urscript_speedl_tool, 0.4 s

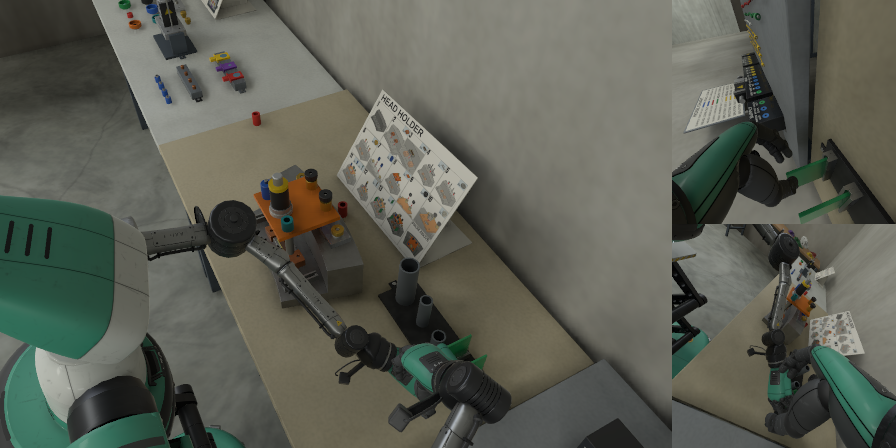R 124 859 411, 1 100 2, -39 -1 92, 58, tips 15 10 125, 24 84 126, 6 84 125, -10 41 66, -21 40 60. L 218 1073 547, 79 48 39, -45 0 89, 26, tips 15 -26 124, 24 -67 125, 6 -68 126, -10 -40 66, -22 -39 60. Base. Camera 1168, 0 74 67, 100 1 0

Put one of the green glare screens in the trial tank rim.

speedl(in_tool([0.000, 0.000, 0.000, 0.00, 0.00, 0.00]), a=5) # right
rq_move(101) # right
set_thumb([0.000, 0.000, 0.000]) # right
set_index([0.000, 0.000, 0.000]) # right
set_middle([0.000, 0.000, 0.000]) # right
set_ring([0.000, 0.000, 0.000]) # right
set_little([0.000, 0.000, 0.000]) # right
speedl(in_tool([0.003, -0.006, 0.081, 0.01, -0.02, 0.00]), a=5) # left
rq_move(188) # left
set_thumb([0.000, -0.004, 0.000]) # left
set_index([0.000, 0.000, 0.000]) # left
set_middle([0.000, 0.004, 0.000]) # left
set_ring([0.000, 0.000, 0.000]) # left
set_little([0.000, 0.000, 0.000]) # left
set_base([0.000, 0.000, 0.000])
